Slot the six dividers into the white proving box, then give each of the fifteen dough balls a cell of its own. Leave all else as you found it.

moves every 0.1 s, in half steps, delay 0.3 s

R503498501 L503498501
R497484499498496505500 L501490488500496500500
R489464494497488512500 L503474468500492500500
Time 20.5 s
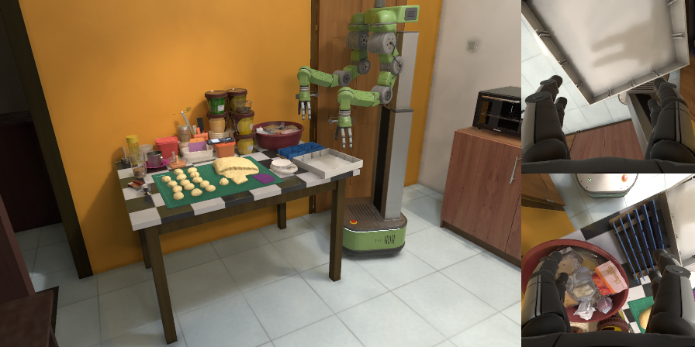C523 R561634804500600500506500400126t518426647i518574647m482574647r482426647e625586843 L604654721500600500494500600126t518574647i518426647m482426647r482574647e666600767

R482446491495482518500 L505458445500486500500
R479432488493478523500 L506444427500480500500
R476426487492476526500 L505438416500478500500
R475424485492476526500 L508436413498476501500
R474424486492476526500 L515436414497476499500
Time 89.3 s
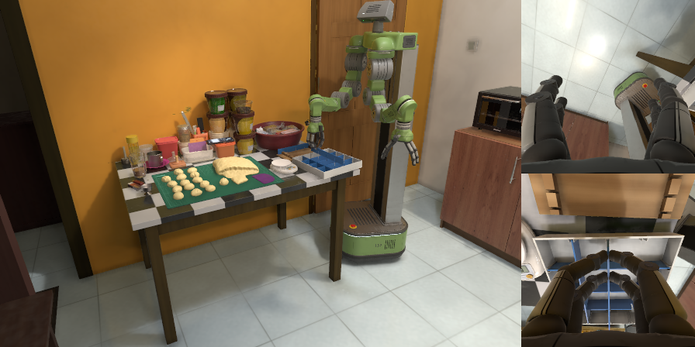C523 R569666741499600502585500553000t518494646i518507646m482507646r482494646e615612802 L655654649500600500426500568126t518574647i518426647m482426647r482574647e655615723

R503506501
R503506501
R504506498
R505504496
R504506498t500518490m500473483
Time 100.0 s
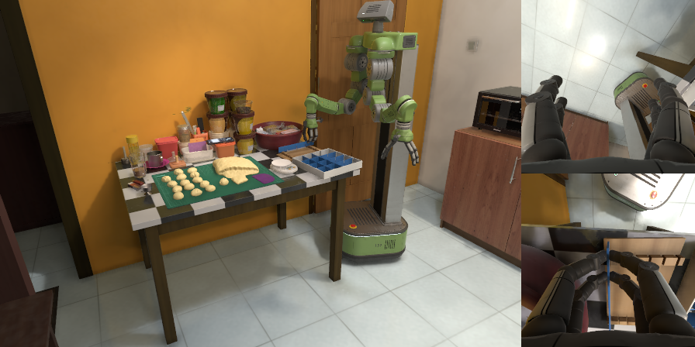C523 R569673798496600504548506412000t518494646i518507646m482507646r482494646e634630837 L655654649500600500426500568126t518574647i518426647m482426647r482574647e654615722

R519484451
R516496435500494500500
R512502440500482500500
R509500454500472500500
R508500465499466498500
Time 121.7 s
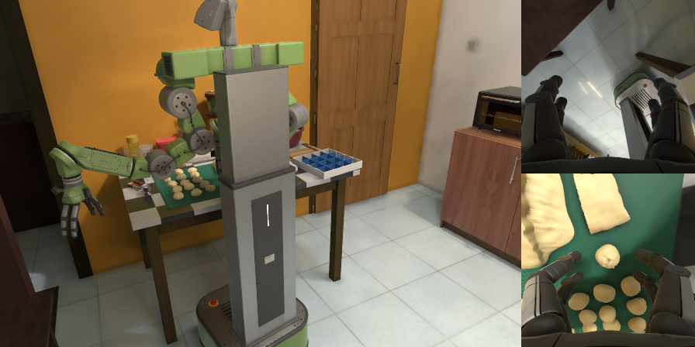C523 R442675672500600500526500404074t518457647i518547647m482546647r482454647e505623628 L335654527500600500522500598126t518574647i518426647m482426647r482574647e398616563

R502520499t500512500i500488500m500488500r500512500
R502510499t500512500i500488500m500487500r500512500
Rt500509500i500492500m500492500r500507500
R503502501t500504499i500493498m500493498r500507498
Rt500502500i500498500m500497500r500502500
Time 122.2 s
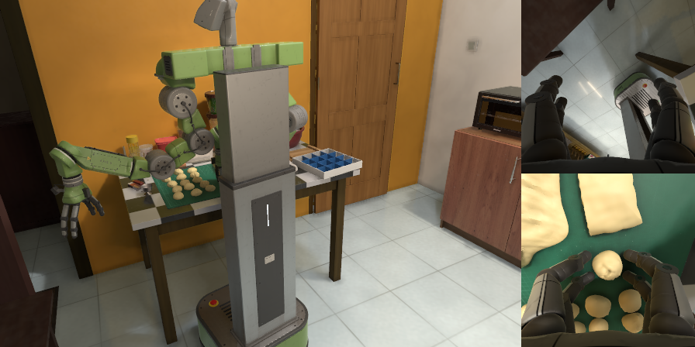C523 R442683672500600500536500407042t518471647i518529647m482529647r482472647e505626628 L335654527500600500522500598126t518574647i518426647m482426647r482574647e398616563

Rt500502499i500498499m500497499r500502499
Rt500504499i500495499m500495499r500504499
hold
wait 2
R502496499t500503500r500503500
R502480499
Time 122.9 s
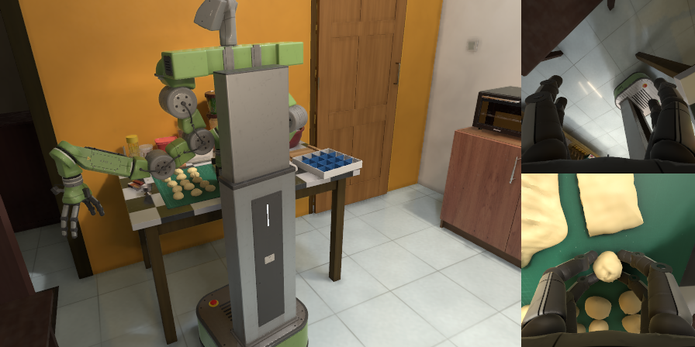C523 R442684672500600500536500407026t518478646i518521646m482520646r482480646e505626628 L335654527500600500522500598126t518574647i518426647m482426647r482574647e398616563

R501462502m500497500
R503446512500502500500t500503499i500496499m500496499r500503499
R505440529500506500500r500504499
R510442559500514500500m500496499
R518446591500522500500
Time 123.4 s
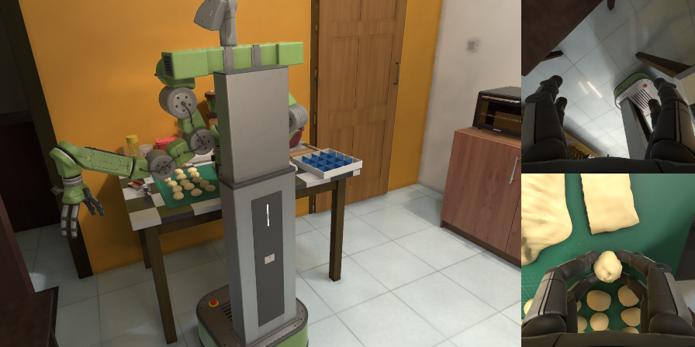C523 R442678672500600500536500407024t518480646i518520646m482519646r482481646e505625628 L335654527500600500522500598126t518574647i518426647m482426647r482574647e398616563

R533460608500526500500
R549476612500528500500
R574490598500528500500
R597496581502528499500
R612500565502528499500
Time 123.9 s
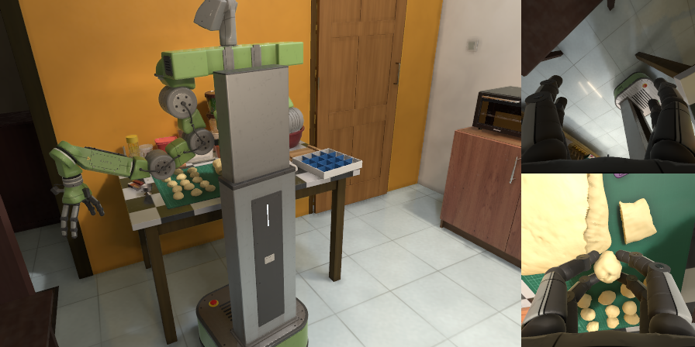C523 R447665693500600499519500402022t518481646i518518645m482517646r482483646e497619635 L335654527500600500522500598126t518574647i518426647m482426647r482574647e398616563

R619500553502528499500t500502500
R625500541501528497500i500497500
R627500536501528497500
R629502531501528497500
R630502528501528497500i500498500m500498500r500502500
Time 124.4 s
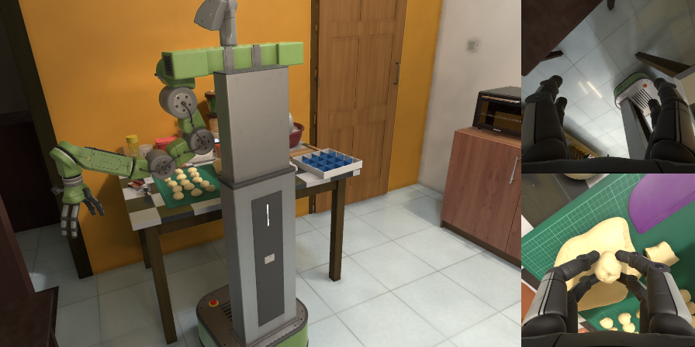C523 R474664712499600499493499400021t518481646i518518645m482517646r482483646e498618641 L335654527500600500522500598126t518574647i518426647m482426647r482574647e398616563

R629500526501528497500i500499500m500499500r500501500
R627500527501526497500t500501500
R627502527501528497500i500499500m500499500
R627502527501528497500r500501500
R629500526501528497500
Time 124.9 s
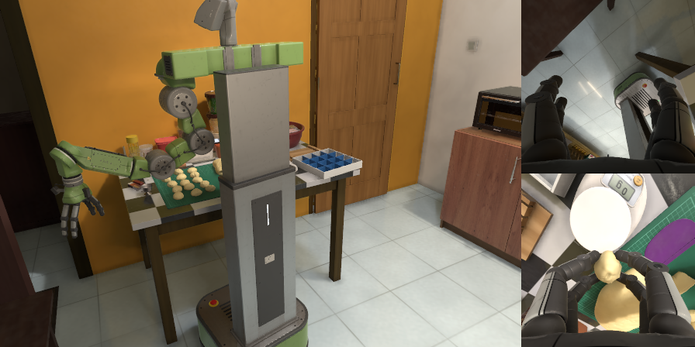C523 R508664721499600499467499406020t518481646i518518646m482517646r482483646e502617645 L335654527500600500522500598126t518574647i518426647m482426647r482574647e398616563

R629500526501528497500i500499500m500499500
R629500526501528497500r500501500
R627500527502528499500
R628500529502528499500
R625502528501528497500
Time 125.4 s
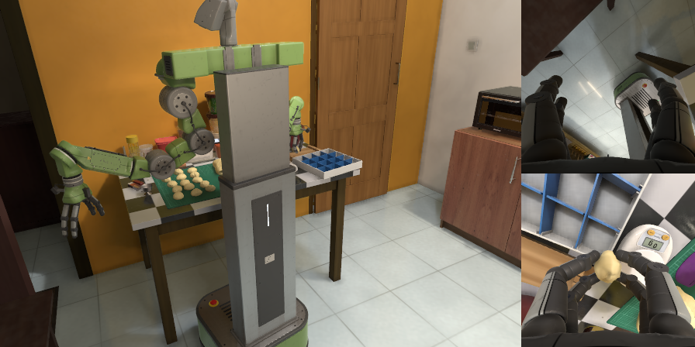C523 R542664728499600499444499417021t518481646i518518647m482518646r482483646e512616657 L335654527500600500522500598126t518574647i518426647m482426647r482574647e398616563

R627504527501528497500
R623508527501526497500
R611516526501524497500e572456546 Le500502500
R596520522501522497500
R571518516504518498500
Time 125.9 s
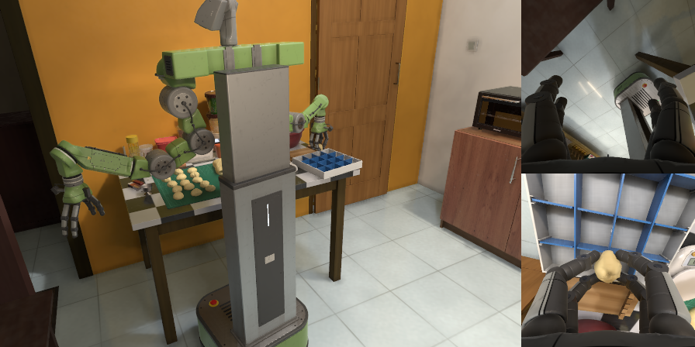C523 R576665736499600499425499434021t518481646i518518647m482518647r482482646e530610672 L335653527500600500522500598126t518574647i518426647m482426647r482574647e398616563

R547514511504512498500
R523508507
R508500503501502497500
hold
R497498499
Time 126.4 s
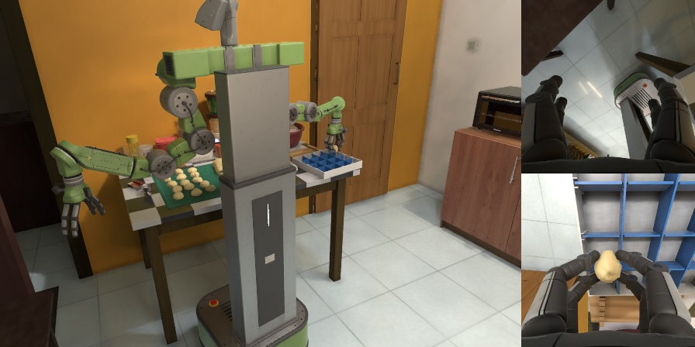C523 R597669740499600499415499447021t518481646i518518647m482518647r482482646e547600682 L335653527500600500522500598126t518574647i518426647m482426647r482574647e398616563

R499500498
R505512496
R508522494502502499500
R506524495
R505524496
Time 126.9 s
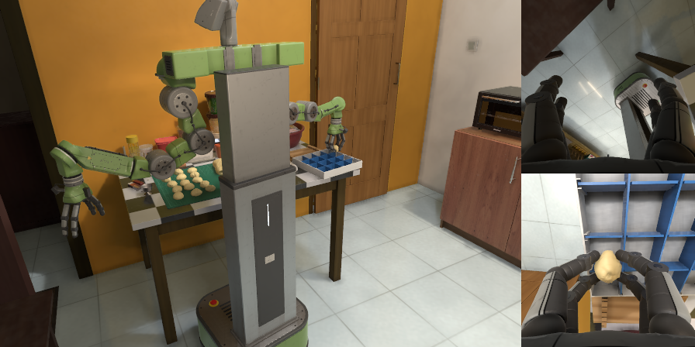C523 R597670741500600500415500447021t518481646i518518647m482518647r482482646e547599683 L335653527500600500522500598126t518574647i518426647m482426647r482574647e398616563

R501520497
R498516496
R499508498
hold
hold
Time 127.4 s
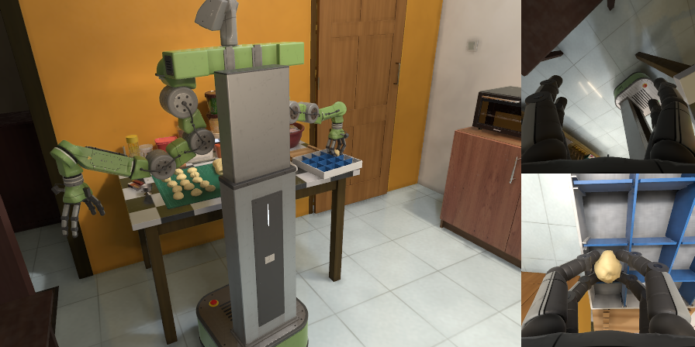C523 R599677740500600500415500448021t518481646i518518647m482518647r482482646e548601683 L335653527500600500522500598126t518574647i518426647m482426647r482574647e398616563

R499490498r500501500
R497478497t500493501i500508501m500508501r500492501
R489458496500500500500t500479501i500522501m500522501r500478501
R472446493t500470500i500531500m500531500r500469500
R434450486500496500500t500475499i500526499m500526499r500474499
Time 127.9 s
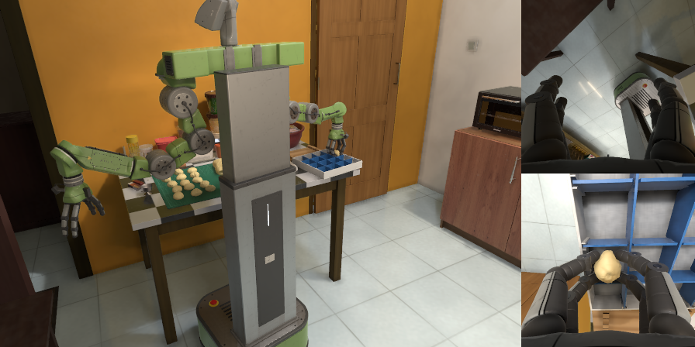C523 R599676740500600500415500448021t518481646i518518647m482517646r482482646e548601683 L335653527500600500522500598126t518574647i518426647m482426647r482574647e398616563

R395464478498492501500m500516499r500484499
R373480473498492501500
R368490471498492501500
R368498471498492501500
R366502472499492503500
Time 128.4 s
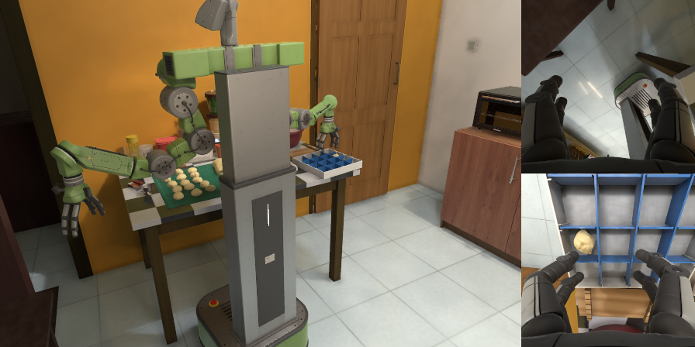C523 R582665736500600500416501445083t518450647i518549647m482549647r482451647e538606676 L335653527500600500522500598126t518574647i518426647m482426647r482574647e398616563

R366502472499492503500
R366502472499492503500
R368500473499492503500
R368500473497492503500
R366502472496492502500
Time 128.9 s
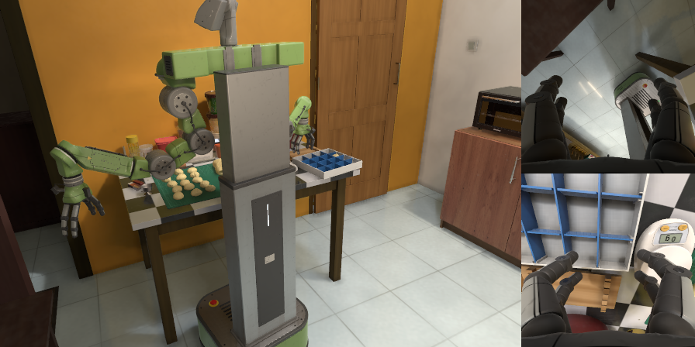C523 R547664729501600501420501439084t518449646i518550646m482550647r482450647e517616661 L335653527500600500522500598126t518574647i518426647m482426647r482574647e398616563

R368502471499492503500
R368502471499492503500
R367500474499494503500
R368502473499492503500
R369502470499492503500
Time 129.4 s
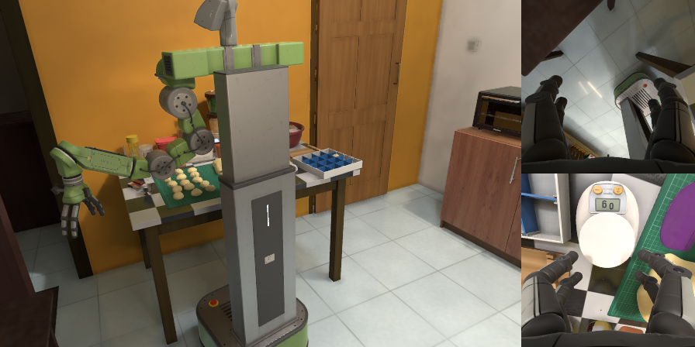C523 R511664721501600500425501434084t518449646i518550646m482550647r482450647e504620648 L335654527500600500522500598126t518574647i518426647m482426647r482574647e398616563

R369502466499492503500
R370502461499492503500
R373500453499492503500
R378500442499492503500
R386500429499492503500
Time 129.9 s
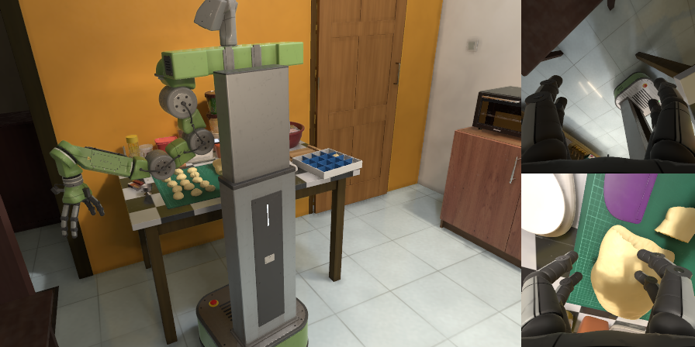C523 R476665713501600500430501429084t518449646i518550646m482550647r482450647e498622642 L335654527500600500522500598126t518574647i518426647m482426647r482574647e398616563

R395500416499492503500
R412500400499492503500
R427504386499492503500
R440514380499492503500
R449522380498492501500
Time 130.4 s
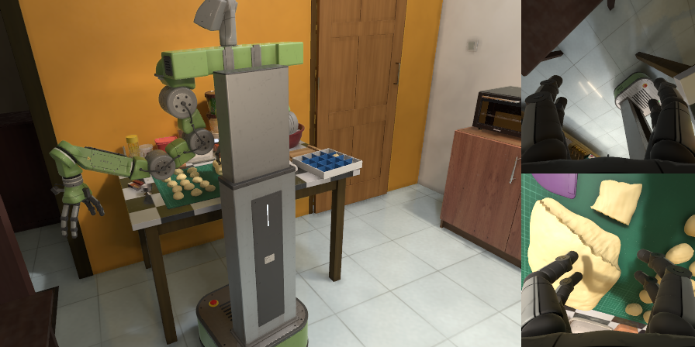C523 R446664695501600501435501424084t518449646i518550646m482550647r482450647e494624640 L335654527500600500522500598126t518574647i518426647m482426647r482574647e398616563

R455530389496494502500
R458530400496494502500
R469526424498494501500
R479518446
R490510469
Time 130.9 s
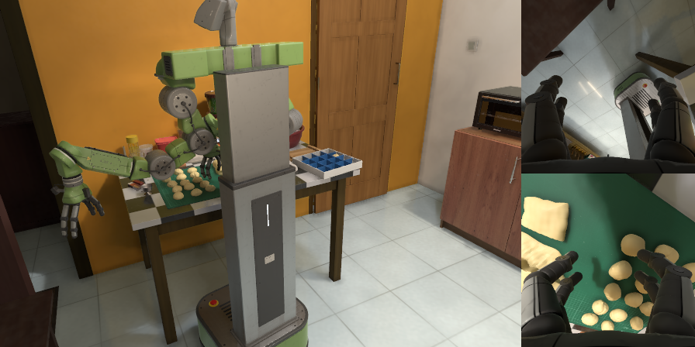C523 R431669664501600501440501420084t518449646i518550646m482550647r482450647e497629633 L335654527500600500522500598126t518574647i518426647m482426647r482574647e398616563

hold
hold
hold
R501516502498510501500t500508500i500494500m500495500r500505500
R501532502500520500500t500514500i500489500m500489500r500511500
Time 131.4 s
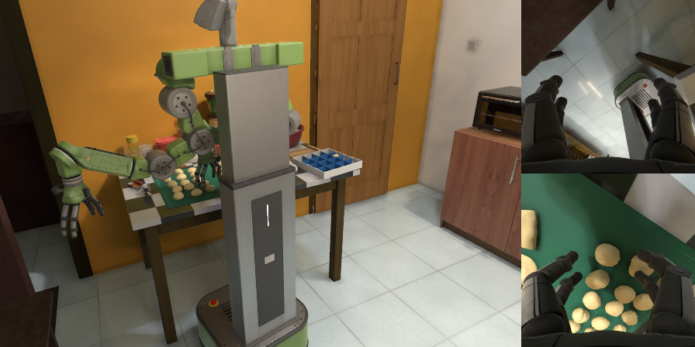C523 R427673654500600500441500419084t518449646i518550646m482550647r482450647e497632632 L335654527500600500522500598126t518574647i518426647m482426647r482574647e398616563

R503540501500522500500i500488500m500488500r500512500
R503540501501518502500i500488500m500488500r500512500
R503532501t500507500i500488500m500488500r500512500
R503520501t500511500i500488500m500488500r500512500
R503510501t500511500i500488500m500488500r500512500
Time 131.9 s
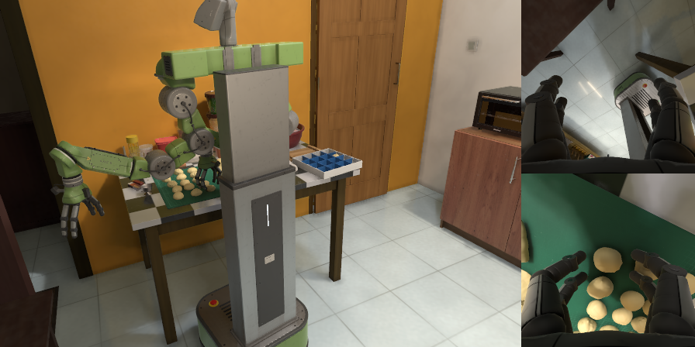C523 R427679655501600500432500427062t518462646i518540646m482540647r482460647e497635632 L335654527500600500522500598126t518574647i518426647m482426647r482574647e398616563

R502504499t500512500i500490500m500489500r500511500
Rt500503499i500495499m500494499r500506499
Rt500504499i500494498m500493498r500506498
Rt500504499i500494498m500493498r500506498
hold
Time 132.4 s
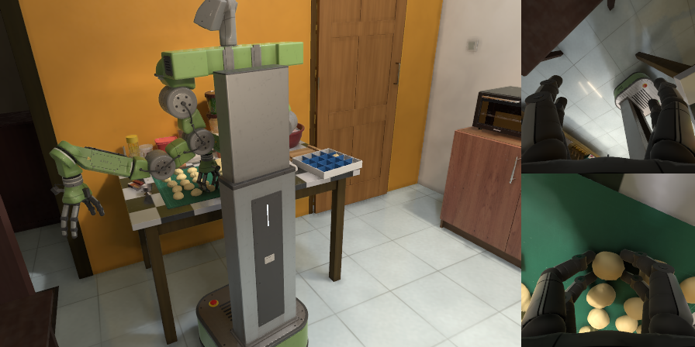C523 R427683655500600500430500429032t518476647i518524647m482525647r482476647e499637631 L335654527500600500522500598126t518574647i518426647m482426647r482574647e398616563

Ri500496500
hold
Ri500497500r500504500
R503496501
R503480501i500496499m500496499
R501462502
R505448511t500503499
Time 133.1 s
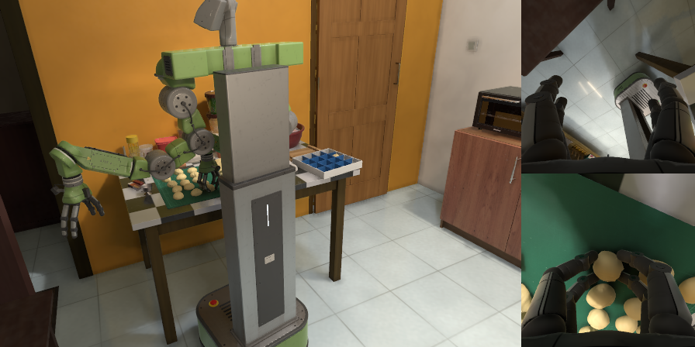C523 R427684655500600500430500429026t518479646i518520646m482520646r482480646e499637631 L335654527500600500522500598126t518574647i518426647m482426647r482574647e398616563

R514440526500502500500r500503499
R526440556t500503500
R537446584499504498500
R546462604499504498500r500503499
R552476617500504500500i500497499
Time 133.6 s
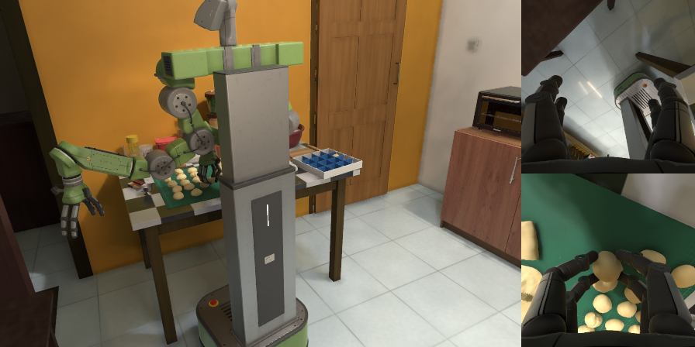C523 R428673658500600500430500429024t518479646i518519646m482519646r482481646e498633632 L335654527500600500522500598126t518574647i518426647m482426647r482574647e398616563

R555490620502504499500i500497500m500497500
R560498615502504499500t500501500i500498500m500498500r500502500
R576500606502506499500i500499500r500501500
R593500591m500499500
R608500576502504499500i500499500
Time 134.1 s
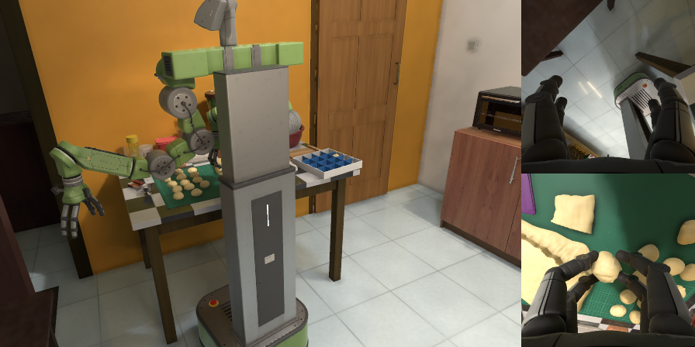C523 R440664685499600499427499431022t519480646i518518646m482518645r482481646e494626637 L335654527500600500522500598126t518574647i518426647m482426647r482574647e398616563

R616500565502504499500
R622500554502504499500t500501500
R626500543503504497500
R630502533503504497500
R631502525501504497500m500499500
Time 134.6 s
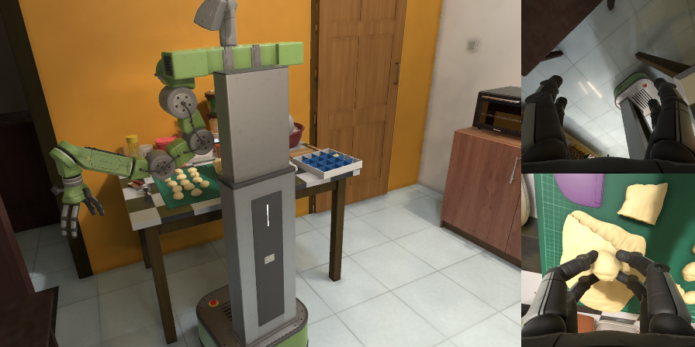C523 R464664708499600499424498435023t519480647i518519646m482519646r482481646e496624643 L335654527500600500522500598126t518574647i518426647m482426647r482574647e398616563

R632500518501504497500
R632500514501506497500r500501500
R632500509
R634500509501504497500
R634502509499504498500
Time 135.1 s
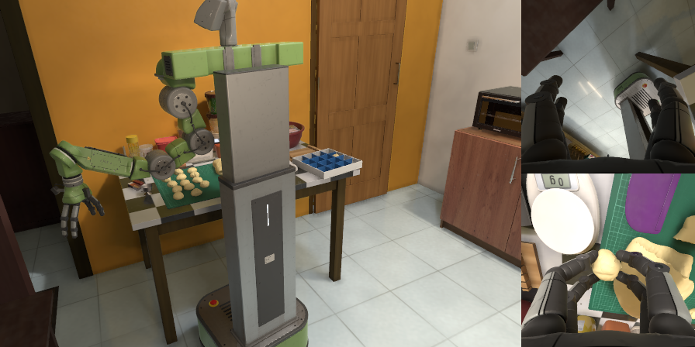C523 R498664717499600500422499437023t519480647i518519646m482519646r482481646e501623644 L335654527500600500522500598126t518574647i518426647m482426647r482574647e398616563

R632502509499504498500
R633500511501504497500
R633500511501506497500
R633500511
R632500509502504499500
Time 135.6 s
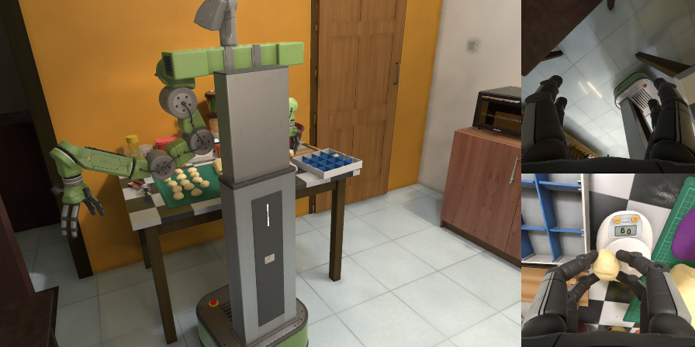C523 R534664720499600499419499441023t519480647i518519646m482519646r482481646e509620650 L335654527500600500522500598126t518574647i518426647m482426647r482574647e398616563

R632500509502504499500
R632500509501504497500
R633502511501504497500e576452540 Le500502500
R629506511501504497500
R614514509501504497500
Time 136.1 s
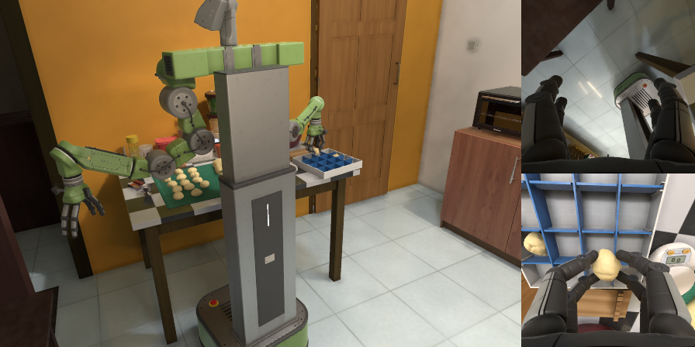C523 R569664723498600500417498444023t519480647i518519646m482519646r482481646e525616662 L335653527500600500522500598126t518574647i518426647m482426647r482574647e398616563

R600522507503504497500
R576518507503504497500
R552512507
R526506503
hold
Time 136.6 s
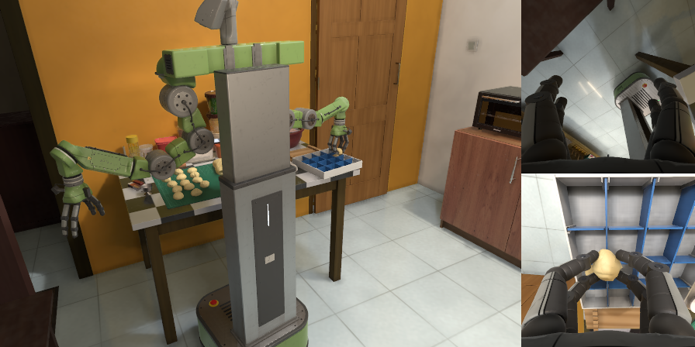C523 R601668725499600499415498447023t519480647i518519646m482519646r482481646e546605672 L335653527500600500522500598126t518574647i518426647m482426647r482574647e398616563

hold
hold
hold
hold
R498498501
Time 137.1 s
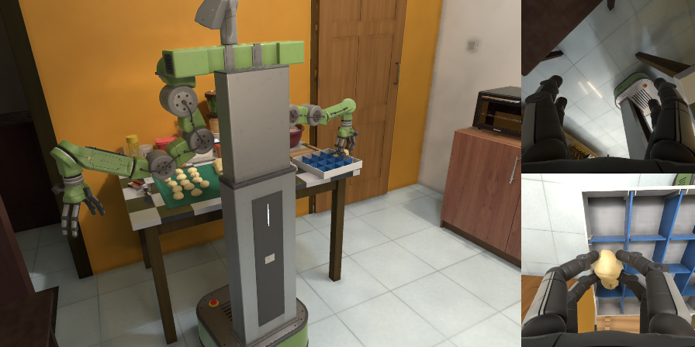C523 R608669726500600500415500448023t519480647i518519646m482519646r482481646e551602674 L335653527500600500522500598126t518574647i518426647m482426647r482574647e398616563

hold
R497498499
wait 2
R498510496
R497522495
R500526496
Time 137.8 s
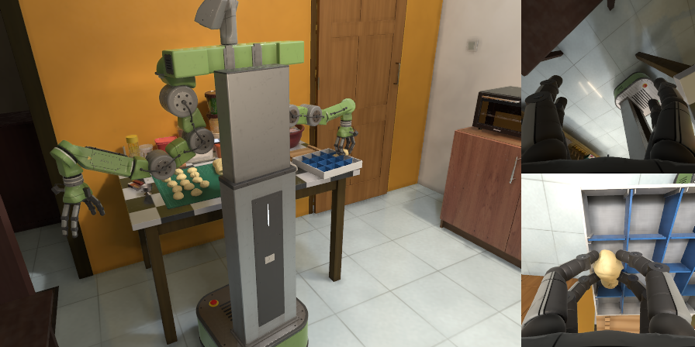C523 R608670726500600500415500448023t519480647i518519646m482519646r482481646e550602674 L335653527500600500522500598126t518574647i518426647m482426647r482574647e398616563

R501522497
R499518498
R499514498
hold
R499500498
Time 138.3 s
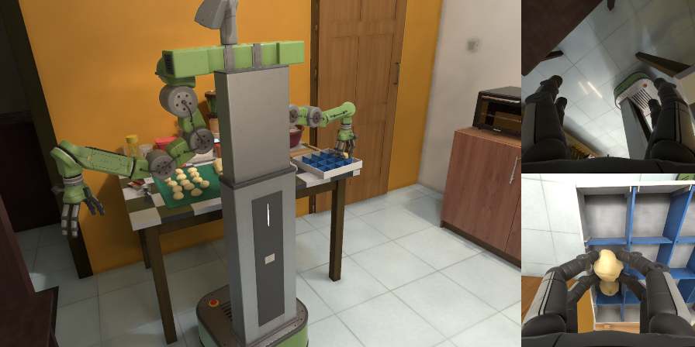C523 R607675725500600500415500448023t519480647i518519646m482519646r482481646e551604674 L335653527500600500522500598126t518574647i518426647m482426647r482574647e398616563

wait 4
R499498498
hold
hold
R499488498t500498500i500502500m500502500r500499500
R497476497t500487501i500514501m500514501r500487501
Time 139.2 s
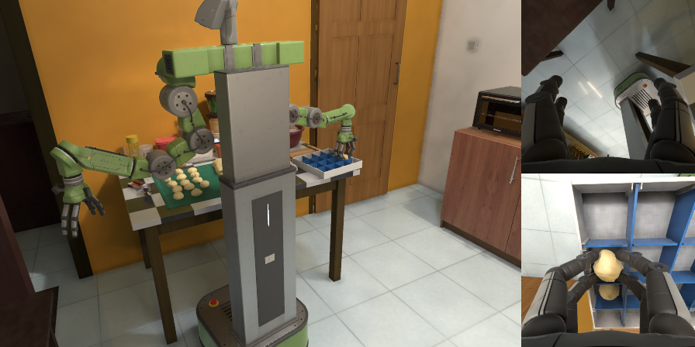C523 R607677725500600500415500448022t519480647i518519646m482519646r482481646e551605674 L335653527500600500522500598126t518574647i518426647m482426647r482574647e398616563

R488458497t500474501i500527501m500527501r500474501
R470448496500498500500t500473500i500529500m500529500r500471500
R431452494500494500500t500481499
R393466492498490501500
R372482491498490501500
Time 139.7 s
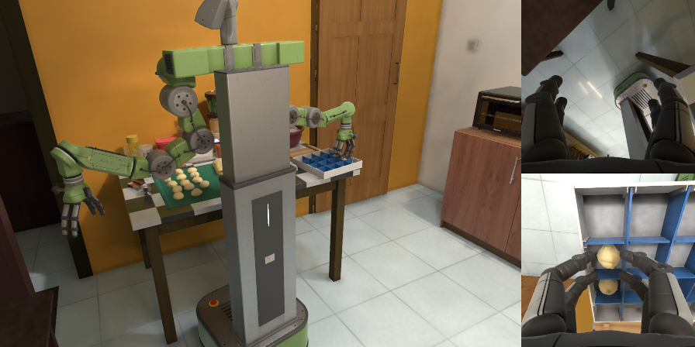C523 R606672725500600500415500448045t519468648i518530647m482530647r482471648e549605673 L335653527500600500522500598126t518574647i518426647m482426647r482574647e398616563

R365494490498488501500
R363500489499488503500
R363502491499488503500
R365502490499488503500
R365502490499488503500
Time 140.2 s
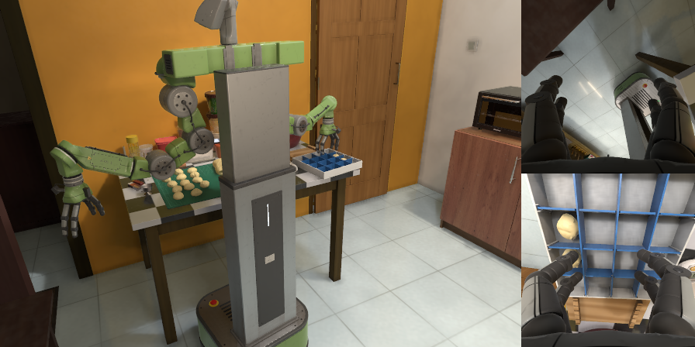C523 R580664723501600500419501441084t519449647i518550647m482550647r482450647e530612665 L335653527500600500522500598126t518574647i518426647m482426647r482574647e398616563

R365500490499488503500
R365502490499488503500
R363502491499488503500
R363502491499490503500
R365502490499490503500
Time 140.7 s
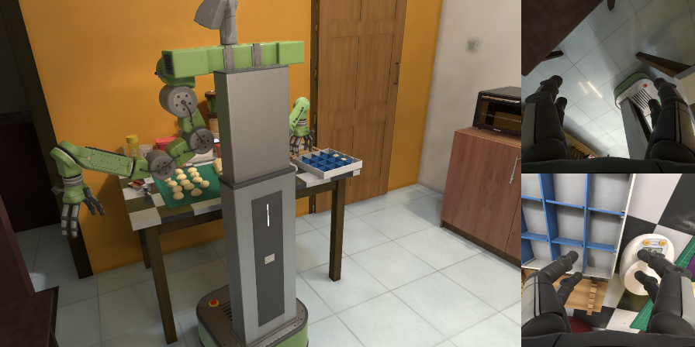C523 R544664720501600501426501433085t519449647i518550647m482550647r482450647e512618652 L335653527500600500522500598126t518574647i518426647m482426647r482574647e398616563

R365502490499488503500
R365502490499488503500
R365502485499488503500
R367502480499488503500
R368502471499488503500
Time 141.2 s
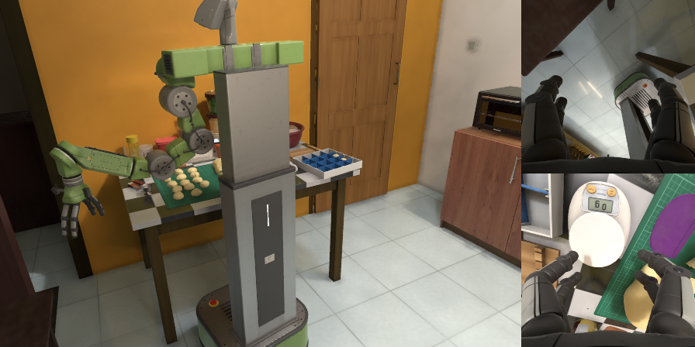C523 R507664718501600501433501426085t519449647i518550647m482550647r482450647e502621643 L335654527500600500522500598126t518574647i518426647m482426647r482574647e398616563

R370500461499488503500
R374500452499488503500
R380502441499488503500
R384502430499488503500
R392500420499488503500
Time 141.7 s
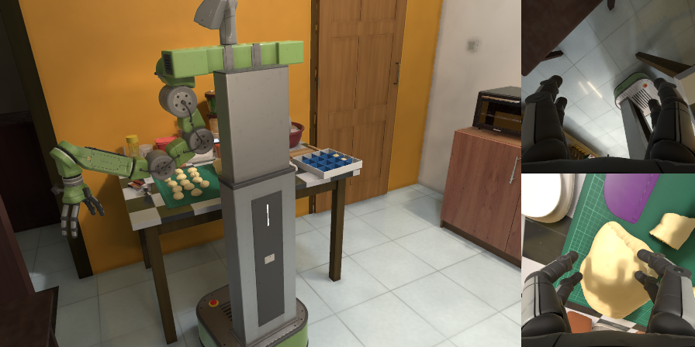C523 R472664711501600500442501419085t519449647i518550647m482550647r482450647e497622642 L335654527500600500522500598126t518574647i518426647m482426647r482574647e398616563

R399502410499488503500
R404512406499488503500
R408524406499490503500
R414530414499490503500
R424530425496490502500
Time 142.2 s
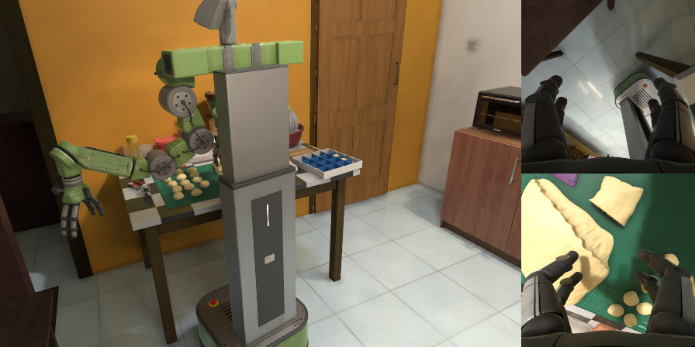C523 R442664692501600501451501413085t519449647i518550647m482550647r482450647e493624639 L335654527500600500522500598126t518574647i518426647m482426647r482574647e398616563

R442526441496492502500
R461518459499494503500
R481510478
hold
hold
